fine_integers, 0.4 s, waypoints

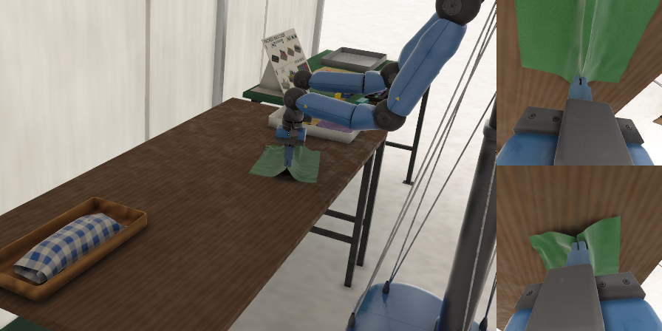R 575 -105 858, 0 0 -100, -98 -21 0, 2. L 522 140 859, 0 0 -100, -98 -21 0, 2. Base. Camera -31 1911 1632, 34 -85 -40, -92 -39 7
57477,-10495,85820,24444,-19705,-68,195,52193,14027,85892,24401,-19704,-4,181,0,0,0

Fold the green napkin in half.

56401,-10803,88392,24651,-20047,458,117,51049,13777,88376,24568,-20011,351,77,-15,3,0
